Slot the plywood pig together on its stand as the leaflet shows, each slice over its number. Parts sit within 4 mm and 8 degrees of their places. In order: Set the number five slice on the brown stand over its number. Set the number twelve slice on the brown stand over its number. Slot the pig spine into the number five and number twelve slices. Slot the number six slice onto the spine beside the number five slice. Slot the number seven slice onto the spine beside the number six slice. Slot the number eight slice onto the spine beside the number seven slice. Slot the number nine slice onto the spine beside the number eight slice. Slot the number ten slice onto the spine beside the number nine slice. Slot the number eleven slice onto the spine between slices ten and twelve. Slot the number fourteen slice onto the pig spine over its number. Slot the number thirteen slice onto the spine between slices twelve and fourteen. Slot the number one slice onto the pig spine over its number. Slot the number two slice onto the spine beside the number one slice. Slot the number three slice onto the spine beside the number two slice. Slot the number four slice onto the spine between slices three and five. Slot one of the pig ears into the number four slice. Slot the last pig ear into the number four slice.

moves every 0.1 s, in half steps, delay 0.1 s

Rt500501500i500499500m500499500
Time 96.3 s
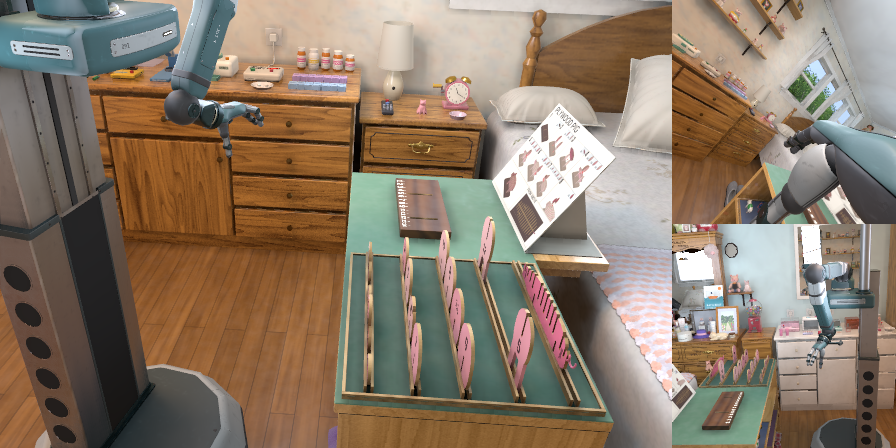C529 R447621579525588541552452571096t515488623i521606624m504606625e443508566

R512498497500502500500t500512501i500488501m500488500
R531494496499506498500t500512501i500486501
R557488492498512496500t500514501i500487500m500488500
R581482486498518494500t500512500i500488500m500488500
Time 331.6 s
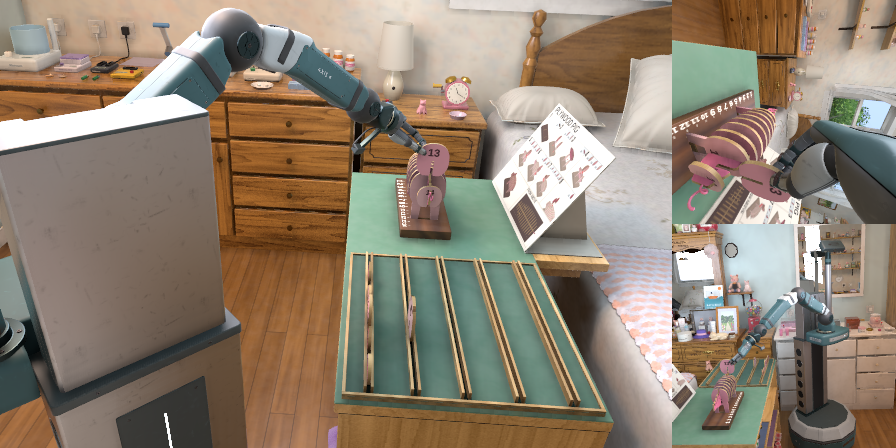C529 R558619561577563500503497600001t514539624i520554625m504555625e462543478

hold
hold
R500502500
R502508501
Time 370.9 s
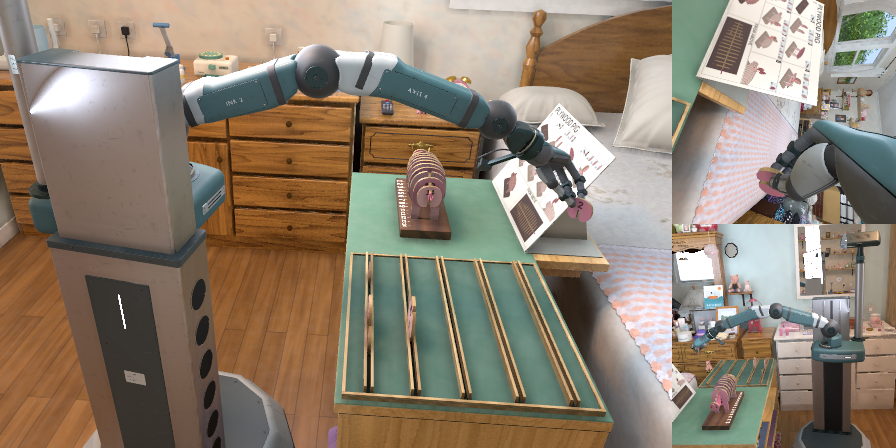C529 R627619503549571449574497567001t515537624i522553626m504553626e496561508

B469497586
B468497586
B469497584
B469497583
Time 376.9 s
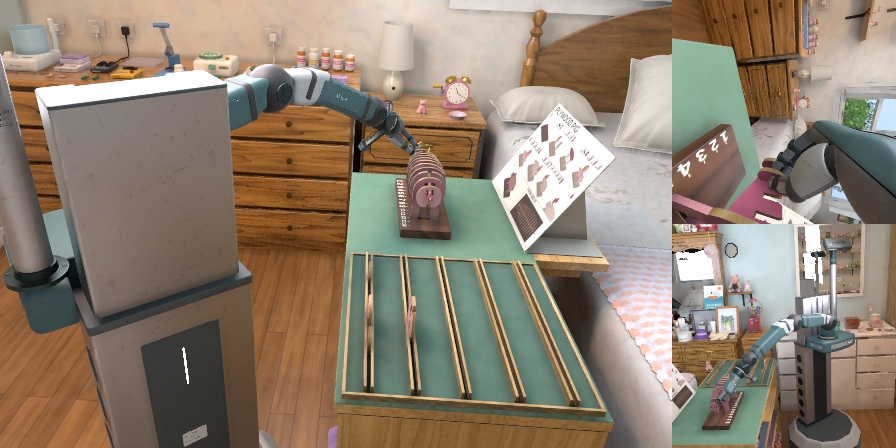C529 R564642618570571501504495600007t515534624i522556626m505556626e471575528

R476432499t500502500i500503500m500502500
R483416494t500502500
R483430462500502500500t500501500
R476456427500504500500i499500500
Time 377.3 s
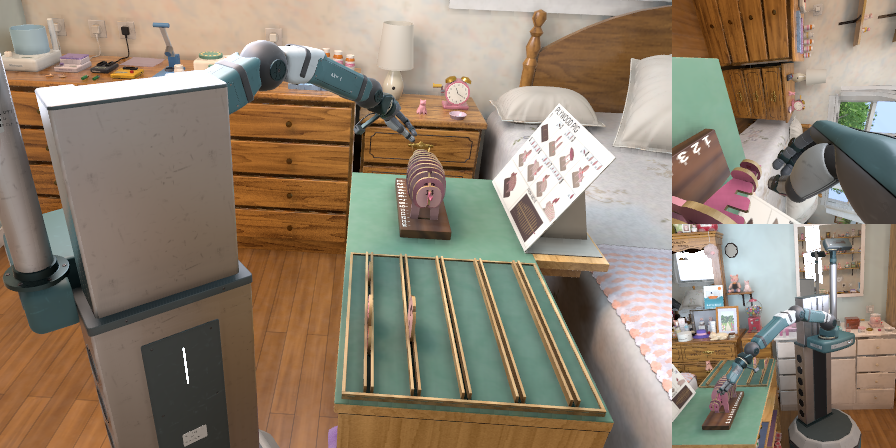C529 R559628617570571502503494600008t515535624i522559626m505558626e468563526

R474478406498506499500m500500499
R476490398498506499500
R479498395498508499500
R480498393496508498500
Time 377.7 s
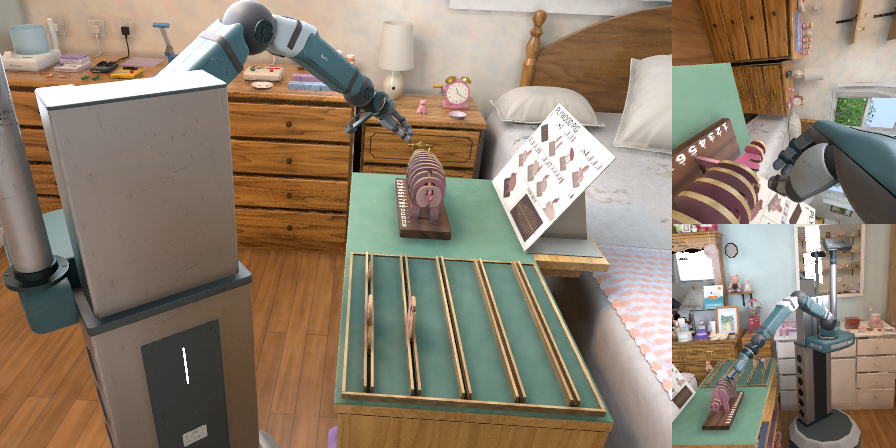C529 R554624598571570499506495600008t515535624i521559626m505558625e463544517

R482498394496508498500
R482500394496508498500
R484500393496508498500
R485498392497510496500
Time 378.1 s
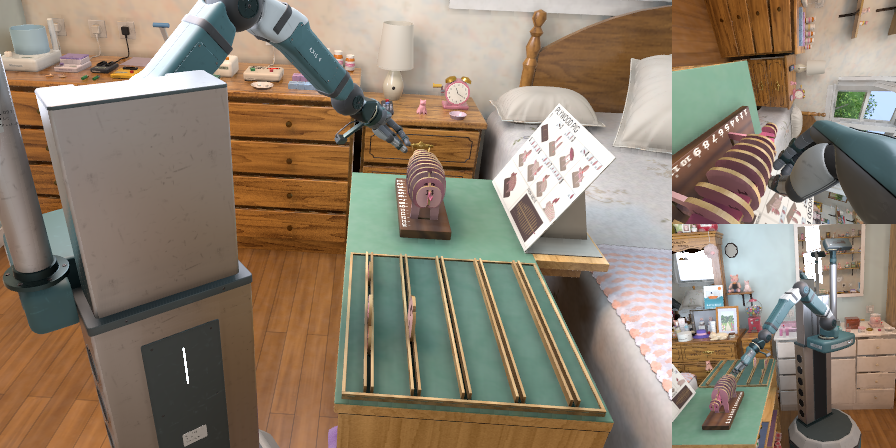C529 R549624577572569494512496599008t515535624i521559626m505558625e459532507

R485498392497510496500
R485498392495510497500
R486498394495510497500
R489498394496512496500
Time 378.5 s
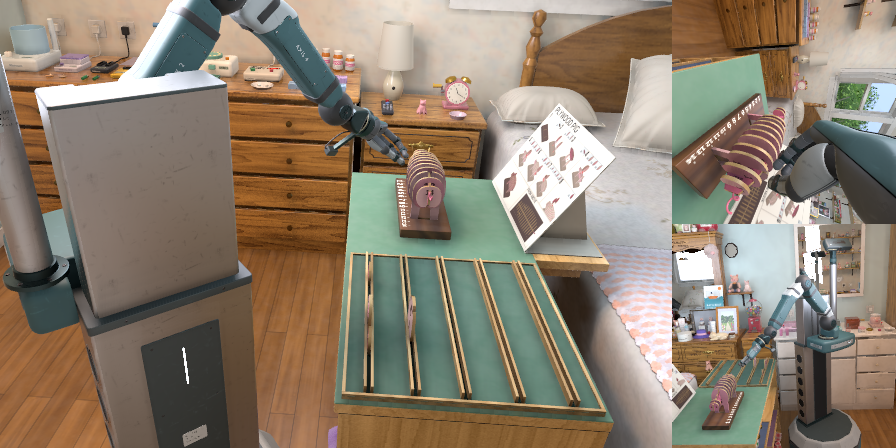C529 R545623555574567488518498598008t515535624i521559626m505558625e454524498

R489498394496512496500
R488498395495512497500
R490498405495512497500
R494498423496510498500
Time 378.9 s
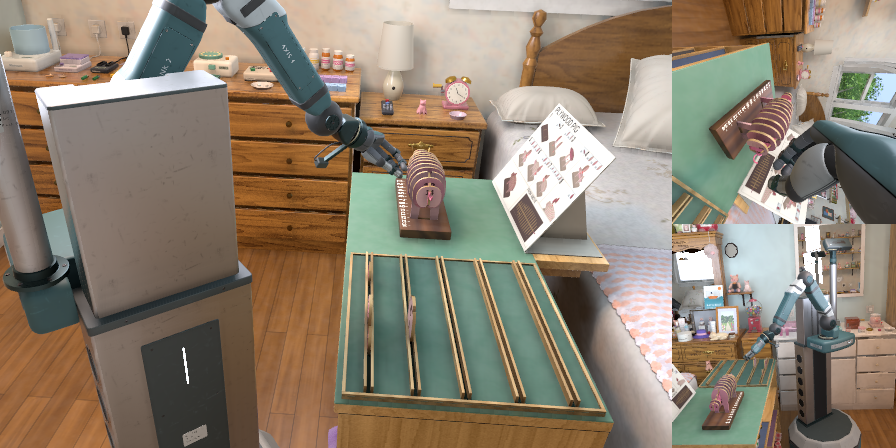C529 R542622534574564480526500597008t515535624i521559626m505558625e450518489

R498498454496506498500
hold
hold
hold
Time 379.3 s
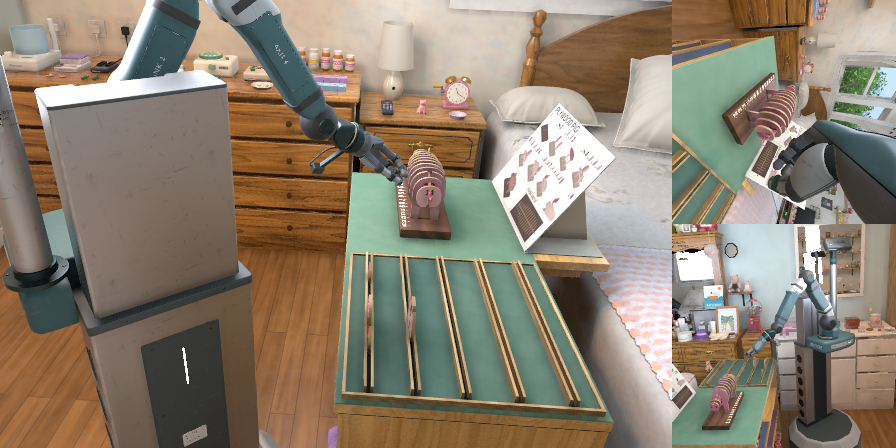C529 R541622526574563477529501596008t515535624i521559626m505558625e448516485

hold
hold
R501500498
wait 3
B501500498
B504500493
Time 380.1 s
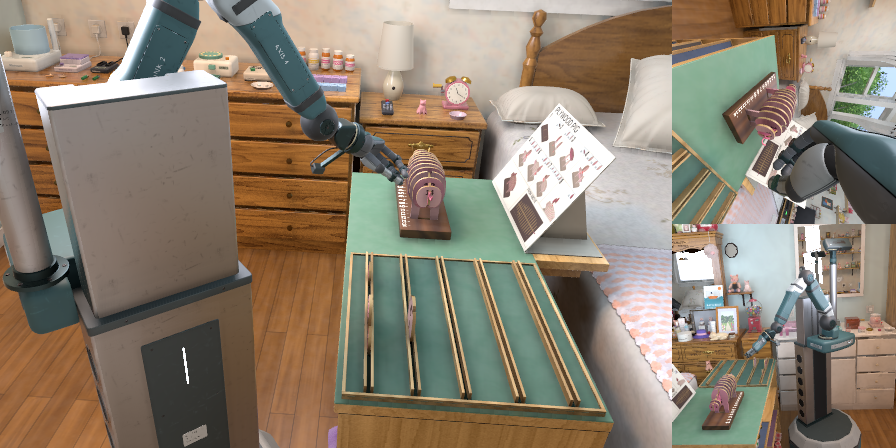C529 R542622526574563476529501596008t515535624i521559626m505558625e448516485

B509500485
B515500477
R500500500 B520499469
B525499462
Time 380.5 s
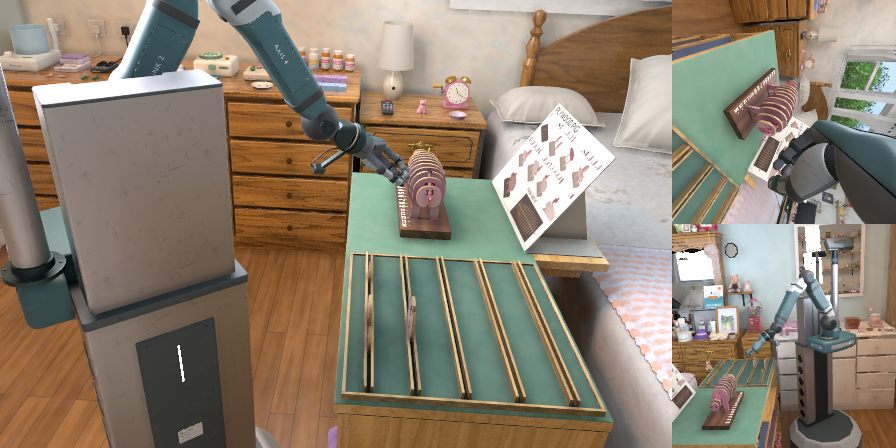C529 R543622523573563473533501594008t515535624i521559626m505558625e447516487

B529499455
R500500500 B533499450
B537498441
B542498435
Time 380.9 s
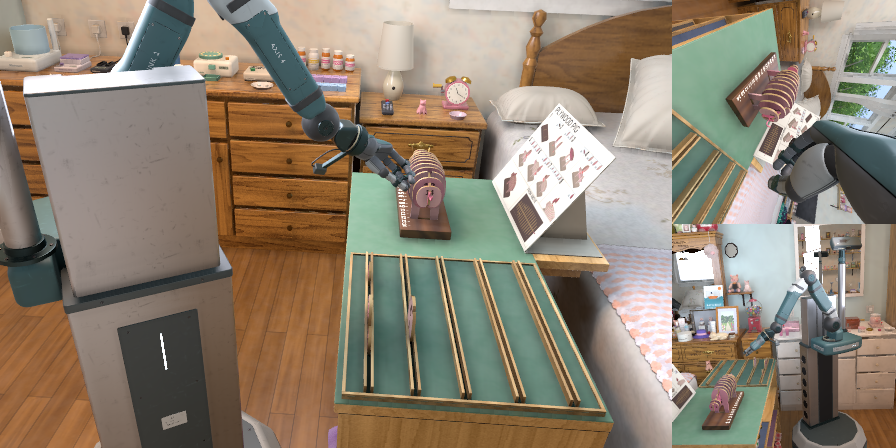C529 R544622517569563464545501589008t515535624i521559626m505558625e445516493

R500500500 B545497430
B547497426
B549496421
B552496419
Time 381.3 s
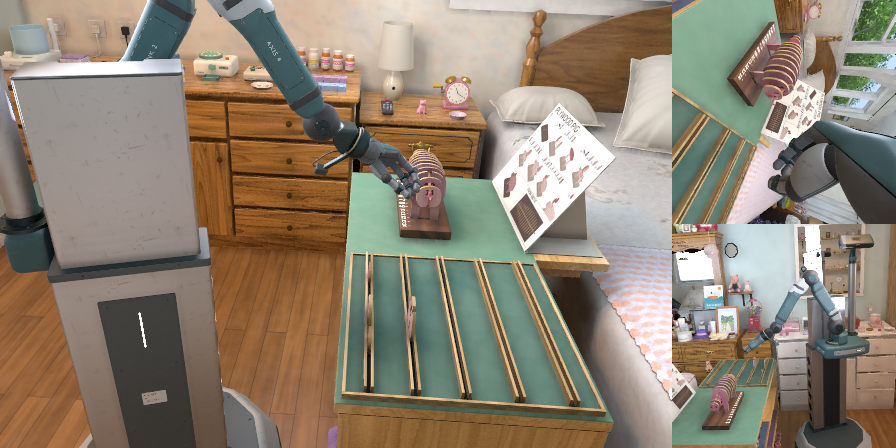C529 R545622507560563451562501578008t515535624i521559626m505558625e443516504

R500502500 B553496417
B554496416
B554495414
R502500498 B555495413
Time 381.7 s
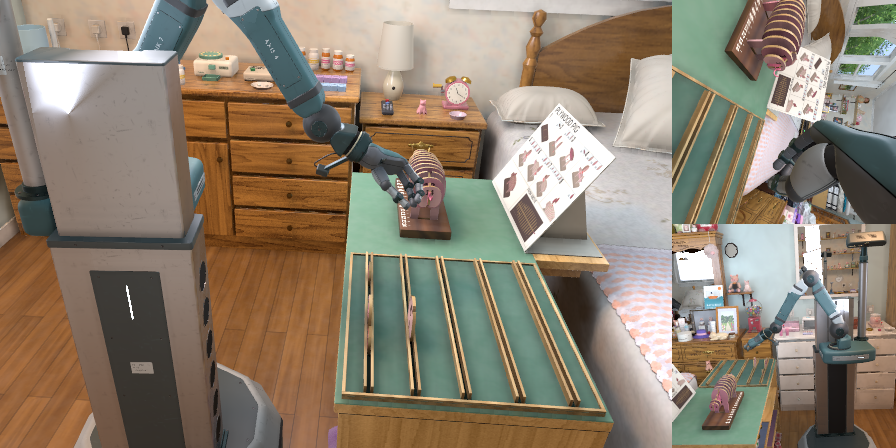C529 R544622495547563438579501561008t515535624i521559626m505558625e444516517

B554495415
B553496418
R499500498502500499500 B551496420
B550496422
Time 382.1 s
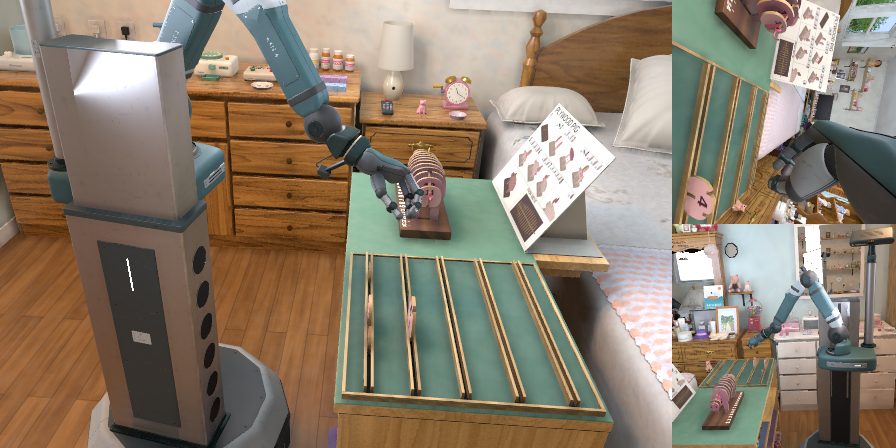C529 R540622484530563428592501539008t515535624i521559626m505558625e448516529

B548496425
R500500500500500500500 B545496430
B541497436
B537497442
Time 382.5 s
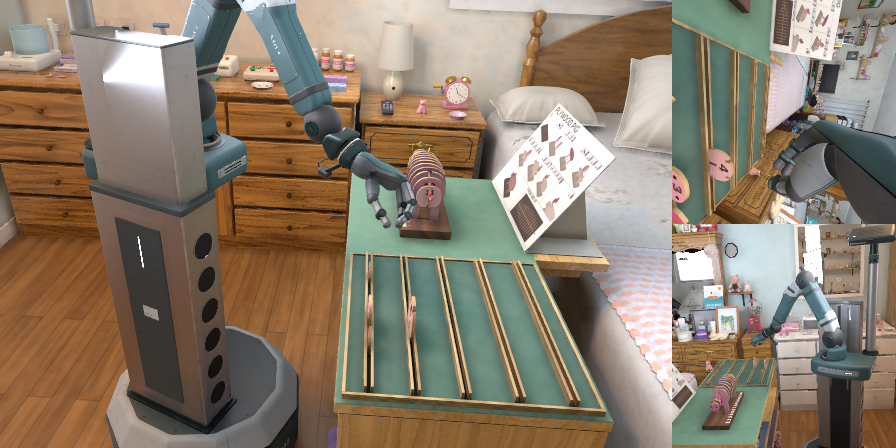C529 R533622475513563423598501517008t515535624i521559626m505558625e454516539

B533497448
R502500499 B529498454
B525498464
R500500500 B520499472
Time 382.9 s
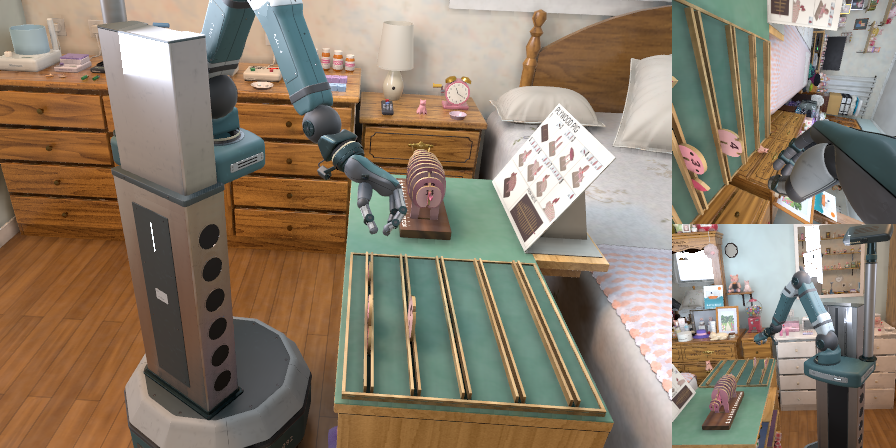C529 R527622469500563422600501501008t515535624i521559626m505558625e460516545

B515499479
R500500500 B510499486
R501500501 B505499491
R502500501
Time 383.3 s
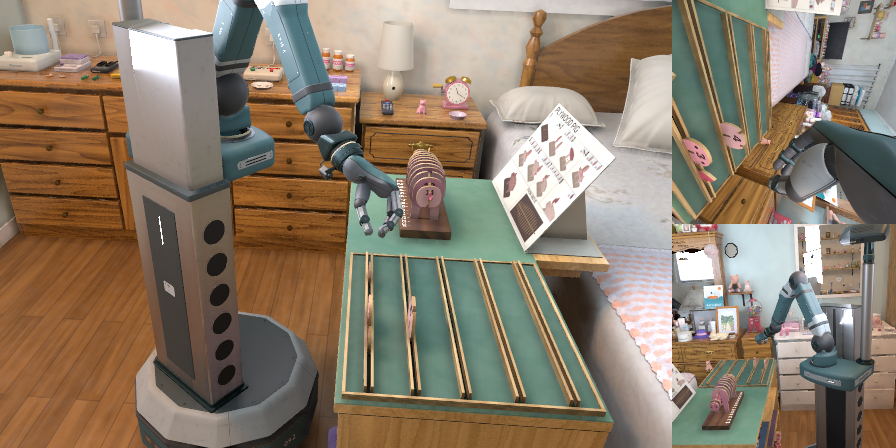C529 R525622467495563423600501494008t515535624i521559626m505558625e463516548

hold
hold
hold
hold
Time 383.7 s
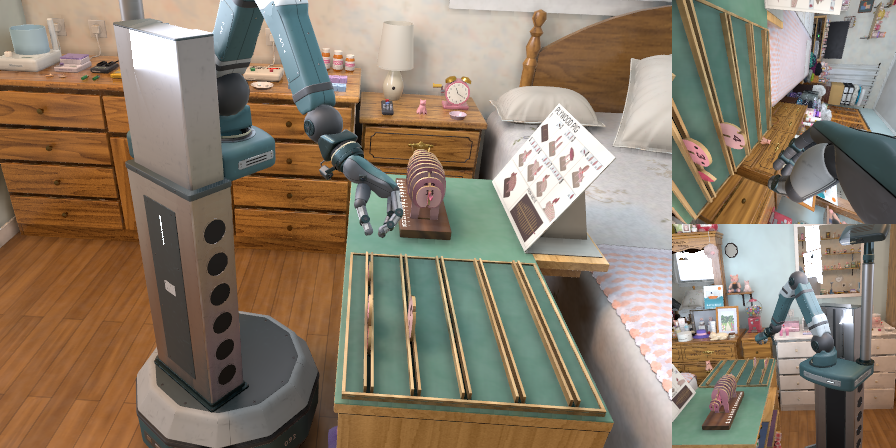C529 R525622467495563423600501494008t515535624i521559626m505558625e463516549

hold
hold
hold
R500522500500500500500t500492500i500508499m500508500 B500500500
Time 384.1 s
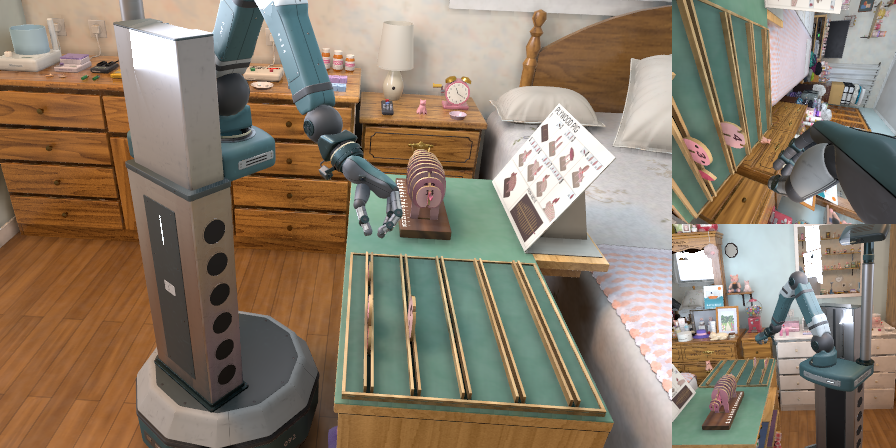C529 R525622467495563423600501494008t515535624i521559626m505558625e463516548

R500546500
R502570501
R502586501
R500594503
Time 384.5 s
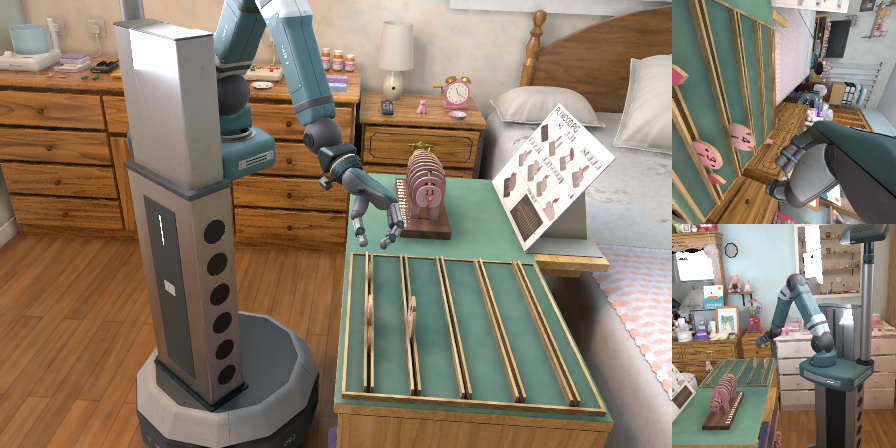C529 R525630467495563423600501494023t515528624i521566625m505566625e468520544

R500594503
R500578503
R502558501
R502530501
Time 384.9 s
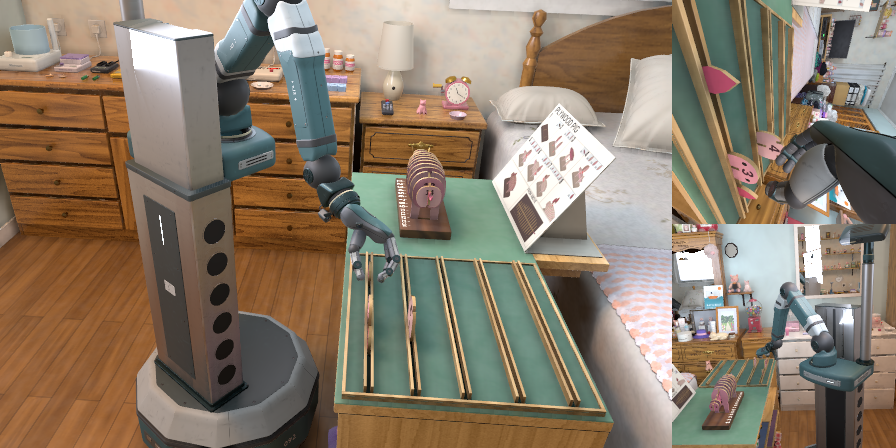C529 R525649467495563423600501494024t515527624i521567625m505566625e477531533

hold
hold
hold
R500500500
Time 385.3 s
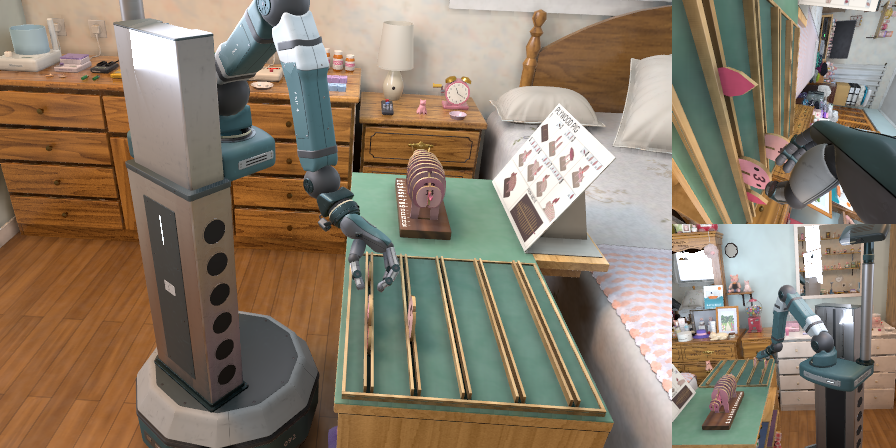C529 R525653468495563423600501494024t515527624i521567625m505566625e479534531

hold
hold
R502500501
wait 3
R500518500498500499500t500505500i500497500m500496500
R500534500
R498538499t500505500i500497500m500496500
R498528499t500504500i500497500m500496500
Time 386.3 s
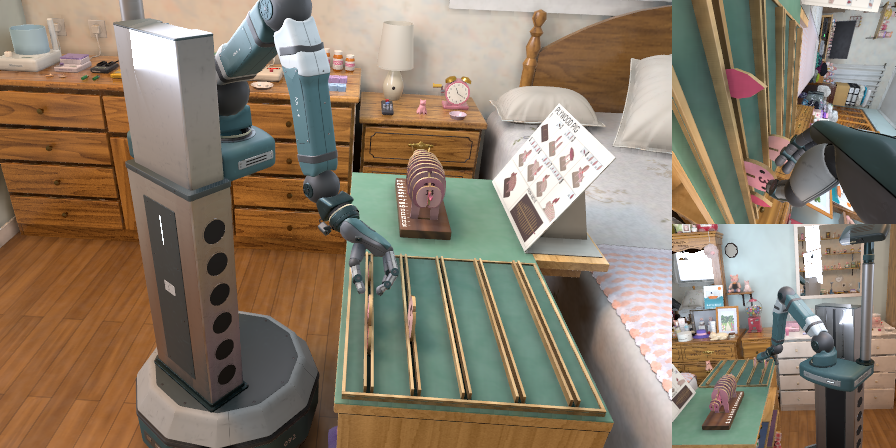C529 R525656468495563422600500494018t515531624i521565625m505564625e480537529

R500516500t500504500i500497500m500496500
Rt500504500i500496500m500496500
Rt500504500i500496500m500496500
Rt500504500i500496500m500496500
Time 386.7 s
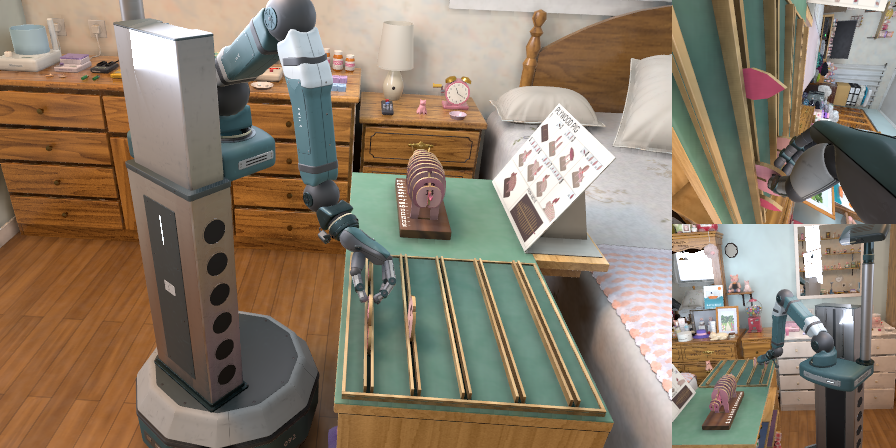C529 R525660467495563422600500494009t516535624i521561625m505559625e482540527

Rt500504500i500496500m500496500
Rt499500500i500496500m499500500
Ri500496501
Rt500504499i500499500m500498500
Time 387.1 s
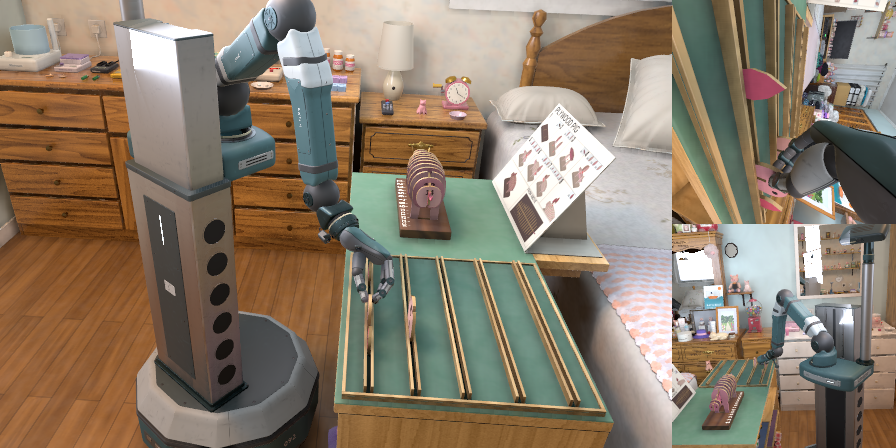C529 R525660467495563422600500494004t515537625i521556625m504556626e482540527

Rt501511497i500496498m500496499
R500498500t502516495i500493496m501494498
R500490500t502517494i499491496m500494497
R499480502i499490496m500493497
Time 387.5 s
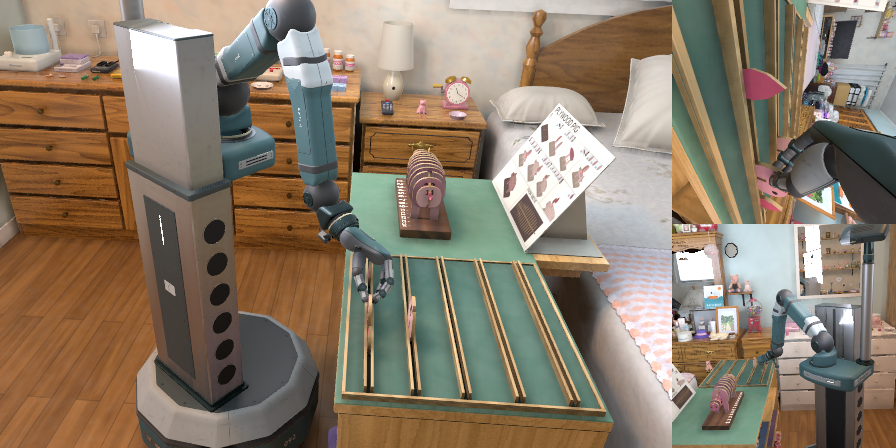C529 R525660467495563422600500494001t515539624i521556625m504556626e482540527

R499464502
R500446500
R501426498m501494497
R503410500
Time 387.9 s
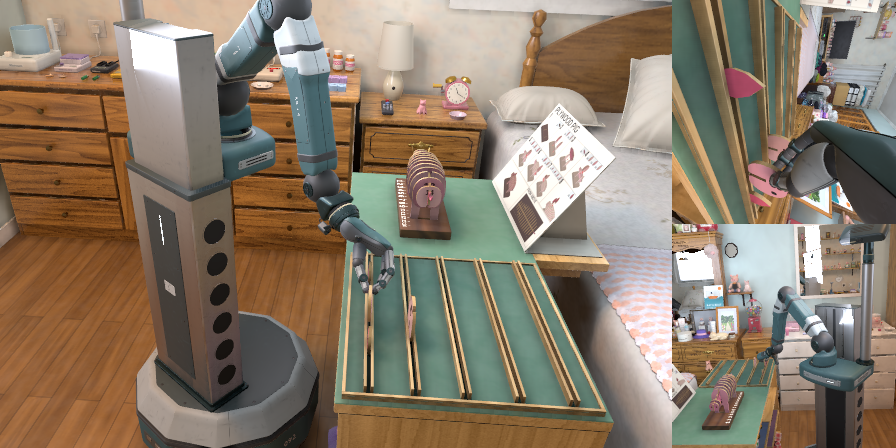C529 R525653468495563422600500494001t515539624i521556625m503555626e479534531

R514404499500498500500
R528406501500496500500
R555426500498492499500
R581446498498488499500
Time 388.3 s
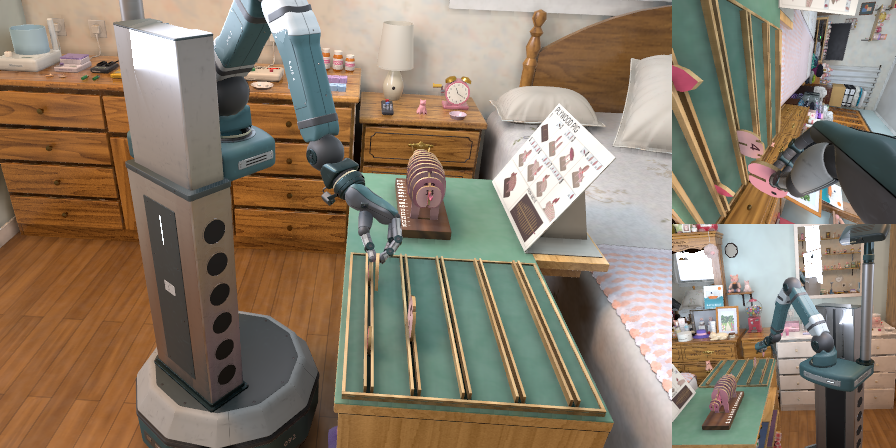C529 R528634468497563422600500496001t516539624i521556625m504555625e471523541

R595464497500488500500
R599470498500488500500
R601474500500488497500
R601474500500488497500
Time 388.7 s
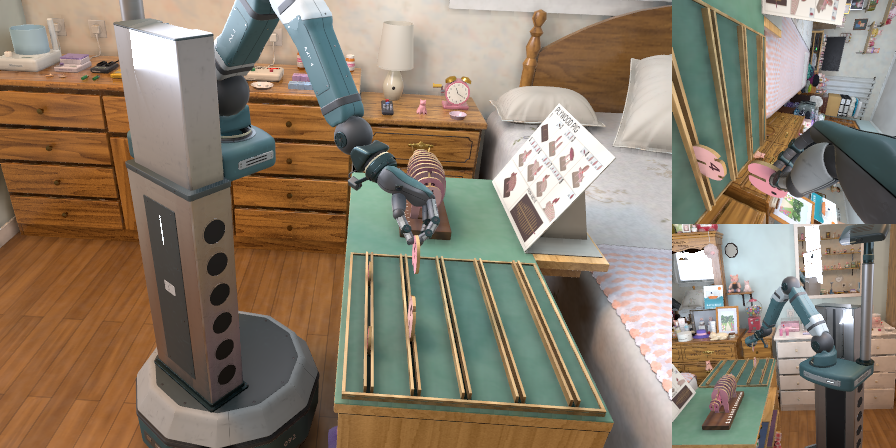C529 R546625467503562422600500504001t516539624i521556625m504555625e474523544

R601476500498488499500
R601478500498488499500
R602478498500490497500
R603480496500490497500
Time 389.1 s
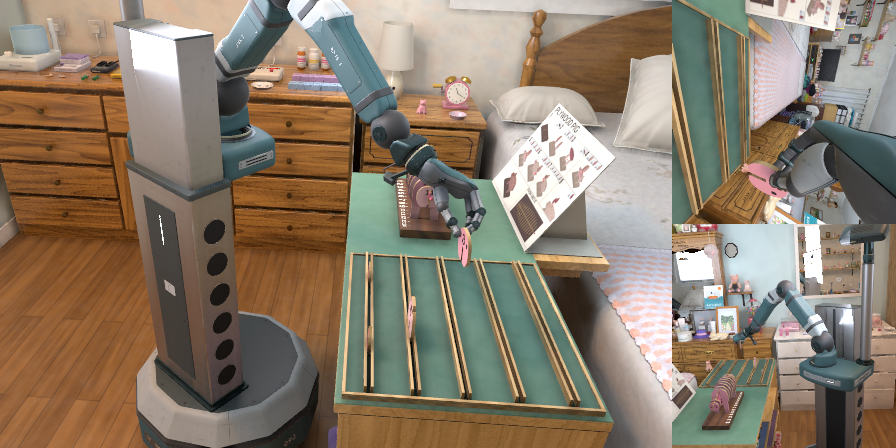C529 R567620466510562422599499512001t516539624i521556625m504555625e481528543

R603480496500490497500
R599482498498492499500
R588484499498492499500
R569488499
